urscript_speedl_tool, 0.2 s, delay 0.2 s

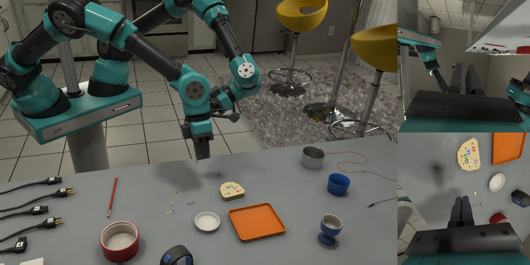R 16 539 749, 14 95 -27, 24 -30 -92, 1. L 12 525 975, -85 49 -21, 20 -8 -98, 12. Camera 1451, 0 53 85, 100 -1 0

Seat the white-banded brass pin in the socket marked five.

speedl(in_tool([0.055, 0.037, 0.032, -0.14, -0.11, 1.32]), a=5) # right
rq_move(255) # right
speedl(in_tool([0.000, 0.000, 0.000, 0.00, 0.00, 0.00]), a=5) # left
rq_move(222) # left
